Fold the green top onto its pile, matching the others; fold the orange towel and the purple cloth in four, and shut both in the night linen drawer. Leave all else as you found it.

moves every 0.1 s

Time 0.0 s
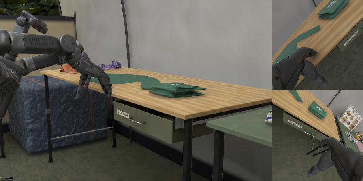C510 R459557548500600500594500535096t515488623i521606624m504606625r487607622l472604602e376505487 L450566649500600500406500465096t515512623i521394624m504394625r487393622l472396602e393529712

R499499500 L499499500
R498497500 L499497500
R498492500e503500496 L498492500e500501498
R498486500500500499500e504497494 L498486500500500499500e498499497
R497481500e505492492 L497481500e496494496
R497479500500500499500e506487493 L498479500500500499500e494489495
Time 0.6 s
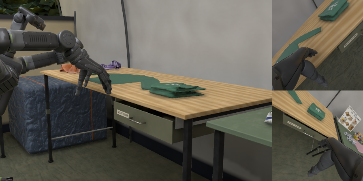C510 R458554547500600500594500535096t515488623i521606624m504606625r487607622l472604602e376504485 L450562649500600500406500465096t515512623i521394624m504394625r487393622l472396602e392528711

R498476501e507484493 L498475500e492486494
R499473500e507482494 L499473501e492483493
R499473500e506481495 L499473501e492482493
R499474501e505480496 L499475501e492481493
R499476501e504479497 L499477501e492482494
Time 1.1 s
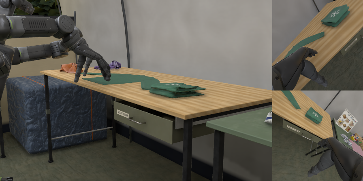C510 R458539547501600500594499535096t515488623i521606624m504606625r487607622l472604602e379494482 L449547649501600500406501465096t515512623i521394624m504394625r487393622l472396602e387519708

R499477501500500499500e502479498 L499478501500500499500e492482494
R499479500e502479498 L499479500e492482494
R499478500e502478498 L499479500e492481493
R499477500e501475499 L499477500e492480493
R499478501e501473500 L499478501e492480494
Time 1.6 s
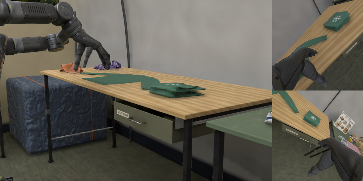C510 R458528547501600500594499535096t515488623i521606624m504606625r487607622l472604602e379483481 L449536649501600500406501465096t515512623i521394624m504394625r487393622l472396602e383509705

R499477501e500471501 L499478501e492479494
R499476501500500500500e500471501 L499478501e493480493
R499475501e499470502 L499476501e493480493
R499478501e499471502 L499477501500500500500e494481493
R499479500e499472502 L499479501e494481494
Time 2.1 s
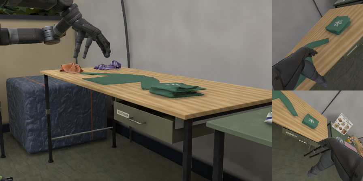C510 R458517547501600500594499535096t515488623i521606624m504606625r487607622l472604602e379467482 L449524649501600500406501465096t515512623i521394624m504394625r487393622l472396602e379498702

R499478500500500500500e499472502 L499479500e495482494
R499478501e499472502 L499479501e495482494
R499479501e500473502 L499479501500500500500e495482494
R499478501e500472502 L499479501e495482494
R500476501500500500500e499471503 L499477500e496481493
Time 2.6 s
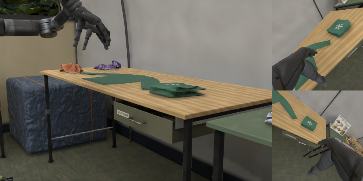C510 R458506547501600500594499535096t515488623i521606624m504606625r487607622l472604602e378452483 L449514649501600500406501465096t515512623i521394624m504394625r487393622l472396602e376489699

R499478501e500473503 L499478501e496482494
R499479501e500474502 L499479501e496483494
R499478501e500473502 L499478501e497482493
R499475501e500472503 L499477500500500500500e497482493
R499476501500500500500e500473503 L499477501e498483493
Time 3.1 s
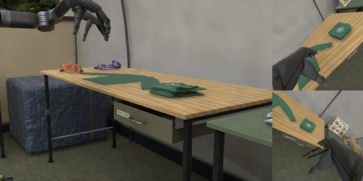C510 R458496547500600500594499535096t515488623i521606624m504606625r487607622l472604602e378438485 L450504649501600500406501465096t515512623i521394624m504394625r487393622l472396602e374479696

R499478501e500475503 L499480501500500501500e498486493
R499483500e501477502 L499483501e498489494
R499487500e502481501 L499488501e498493494
R499492501 L499492501e499499495
R499496501500500500500 Le500504496
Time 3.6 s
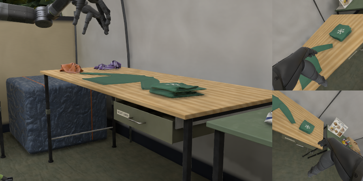C510 R459487547500600500594500535096t515488623i521606624m504606625r487607622l472604602e378427486 L450496649500600500406500465096t515512623i521394624m504394625r487393622l472396602e373475693

L499499501
hold
hold
R498498501
B503502501
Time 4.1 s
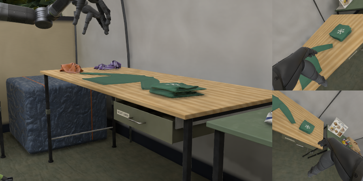C510 R459487548500600500594500535096t515488623i521606624m504606625r487607622l472604602e378427486 L450496649500600500406500465096t515512623i521394624m504394625r487393622l472396602e373476692

B509506504
B519511509
B529517513
R503499505499500501500 B538522517
B545527520
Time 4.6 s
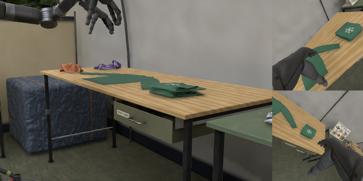C510 R470487566500600500592500539096t515488623i521606624m504606625r487607622l472604602e391426499 L457495667500600501408500461096t515512623i521394624m504394625r487393622l472396602e378476705

B550531522
B555534524
B557535526
B558535527
B557535526
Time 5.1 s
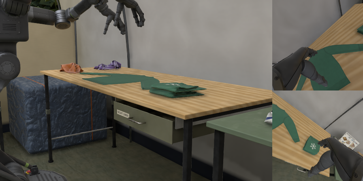C510 R494487609499600500588501548096t515488623i521606624m504606625r487607622l472604602e420426533 L471496708500600500412500453096t515512623i521394624m504394625r487393622l472396602e388476737

B555534524
B551531523
B546528521
B539524518
B531519513
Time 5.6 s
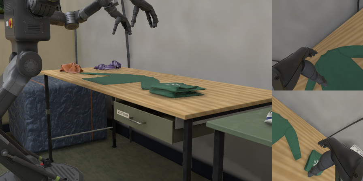C510 R510487645499600499584501554096t515488623i521606624m504606625r487607622l472604602e443427565 L480496743499600500416500446096t515512623i521394624m504394625r487393622l472396602e395476766

B522513510
B512507506
hold
hold
hold
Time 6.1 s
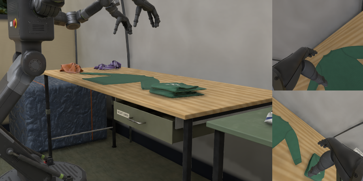C510 R512487651500600500583500555096t515488623i521606624m504606625r487607622l472604602e448427573 L481495748500600501416500445096t515512623i521394624m504394625r487393622l472396602e396476773

hold
hold
hold
hold
hold
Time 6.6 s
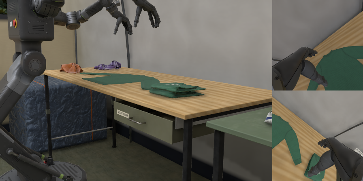C510 R512487652499600500583501555096t515488623i521606624m504606625r487607622l472604602e448426574 L481496749500600500416500445096t515512623i521394624m504394625r487393622l472396602e396476773

hold
hold
R498498502502501501500 L499499501
R497498505504502503500
R495498507508504505500e499503497
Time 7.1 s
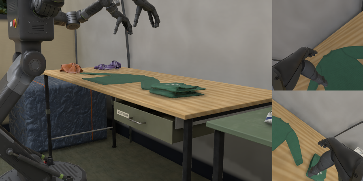C510 R512487653497600504584501554096t515488623i521606624m504606625r487607622l472604602e448427573 L481496749500600500416500445096t515512623i521394624m504394625r487393622l472396602e396476773

R492497508512507507500e498504495
R491495510516509509500e497507493
R490492513519511512500e498509492
R490490516522512515500e498511492
R490485518526514517500e498512491
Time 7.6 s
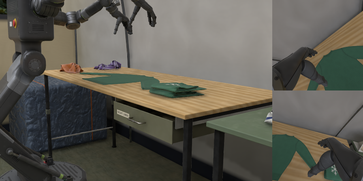C510 R507484660480591538592505538096t515488623i521606624m504606625r487607622l472604602e447430570 L481496749500600500416500445096t515512623i521394624m504394625r487393622l472396602e396476773

R491483518529516520500e497515489
R493477518532518523500e497516489
R496473517533519527500e498519489
R500467515536520530500e498521489
R504464511538520533500e498521490
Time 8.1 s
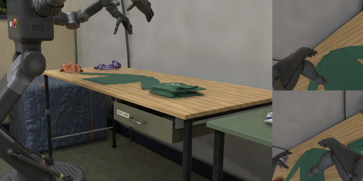C510 R505468671470539587593534516096t515488623i521606624m504606625r487607622l472604602e446438565 L481496749500600500416500445096t515512623i521394624m504394625r487393622l472396602e396476773

R509463505540520536500e498524490
R514462500541520539500e499526491
R519464494542519542500e499528491
R523468488543518545500e500529493
R528475483545517548500e500529494
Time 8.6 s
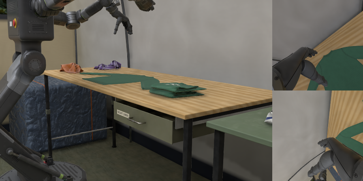C510 R515449669501463593561574529096t515488623i521606624m504606625r487607622l472604602e445451560 L481495749500600500416500445096t515512623i521394624m504394625r487393622l472396602e396476773

R530484480545515551500e502530497
R531495479545513552500e502530499
R530505480546511554500e504530500
R528518483544508555500
R524527488544506556500
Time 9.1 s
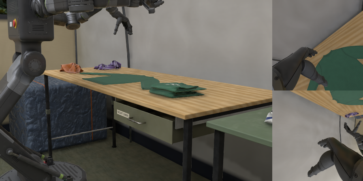C510 R534449657571443541500559581096t515488623i521606624m504606625r487607622l472604602e447466560 L481496749500600500416500445096t515512623i521394624m504394625r487393622l472396602e396476773

R517532496542505555500
R509541505541503557500e507529509
R501543513539501557500e508527511
R495542518535500554500e508523511
R497536512524503545500e508514510
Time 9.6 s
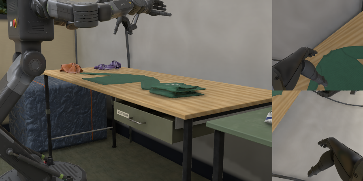C510 R539474660595524520486474596096t515488623i521606624m504606625r487607622l472604602e451479565 L481496749500600500416500445096t515512623i521394624m504394625r487393622l472396602e396476773

R502530502513504537500e507503507
R503526497507504532500e506497505
R500538494502503532500e507497506
R495556492495503534500e507501507
R488565491490501535500e508504509
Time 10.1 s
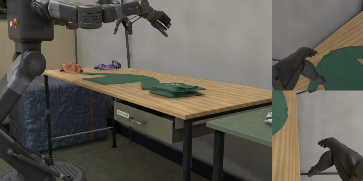C510 R539495657570569516510468594096t515488623i521606624m504606625r487607622l472604602e454480569 L481496749500600500416500445096t515512623i521394624m504394625r487393622l472396602e396476773

R482562491489499533500e508503509
R477553492491497530500e507502508
R474541492493496527500e506501507
R473533494494495524500e506501507
R475524495495495520500e506502507
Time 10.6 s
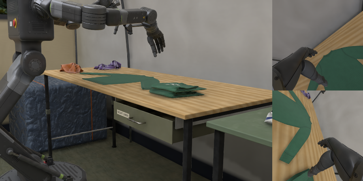C510 R525524652522598504515492599096t515488623i521606624m504606625r487607622l472604602e458481573 L481496749500600500416500445096t515512623i521394624m504394625r487393622l472396602e396476773

R478518496495495517500e505501506
R482512496496496514500e504500505
R485508498498497511500e503501504
R488505498499498508500e503500503
R493502499499499504500
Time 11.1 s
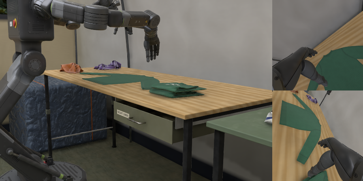C510 R517530651501600500510499600096t515488623i521606624m504606625r487607622l472604602e460481575 L481496749500600500416500445096t515512623i521394624m504394625r487393622l472396602e396476773

hold
R499499500500500500500
hold
hold
R498498501
R498500501t500505501i500495501m500495500r500495500l500497502 L496504495500503500500t500495501i500505501m500505500r500505500l500503502
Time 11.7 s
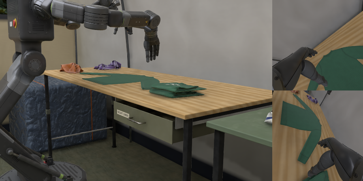C510 R517530650500600500510500600096t515488623i521606624m504606625r487607622l472604602e460481575 L481496749500600500416500445096t515512623i521394624m504394625r487393622l472396602e396476773

R498505501t500510501i500490501m500489500r500489500l500492504 L491513485500510500500t500490501i500510501m500511500r500511500l500508504
R499509500t500511501i500488501m500488500r500488500l500491504 L487521476500515500500t500489501i500512501m500512500r500512500l500509505
R499511500t500513500i500488500m500488500r500488500l501492504 L486524472500518500500t500487500i500512500m500512500r500512500l500508504
R498511500t500512500i500489500m500488500r500488500l501494503 L487524471500518500500t500488500i500511500m500512500r500512500l501507503
R498511500t500504500i500501500m500497500r500494500l500494502 L487524472499518500500t500488500i500511500m500512500r500512500l501509502
